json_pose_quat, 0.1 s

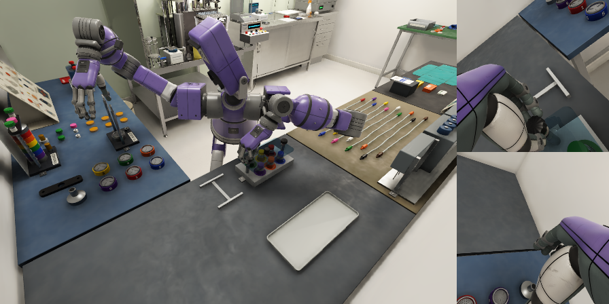R 402 -417 307, 0 0 -100, 100 0 0, 96, tips 15 -12 123, 21 106 124, 4 106 125, -13 107 122. L 383 69 105, -1 0 -100, -61 80 0, 20, tips 15 -29 124, 24 -64 125, 6 -64 125, -10 -42 56. Base. Camera 1034 27 672, -77 -4 -64, -6 100 1
{"right": {"position": [0.402, -0.417, 0.307], "rotation": [0.000, 0.707, 0.707, 0.000], "gripper": 0.096, "thumb": [0.015, -0.012, 0.123], "index": [0.021, 0.106, 0.124], "middle": [0.004, 0.106, 0.125], "ring": [-0.013, 0.107, 0.122]}, "left": {"position": [0.383, 0.069, 0.105], "rotation": [0.006, 0.320, -0.947, 0.000], "gripper": 0.020, "thumb": [0.015, -0.029, 0.124], "index": [0.024, -0.064, 0.125], "middle": [0.006, -0.064, 0.125], "ring": [-0.010, -0.042, 0.056]}, "base": [0.000, 0.000, 0.000]}

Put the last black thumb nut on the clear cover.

{"right": {"position": [0.402, -0.418, 0.307]}, "left": {"position": [0.383, 0.069, 0.104], "rotation": [0.006, 0.077, -0.997, 0.003], "gripper": 0.005, "thumb": [0.016, -0.045, 0.119], "index": [0.023, -0.055, 0.122], "middle": [0.005, -0.056, 0.122]}}
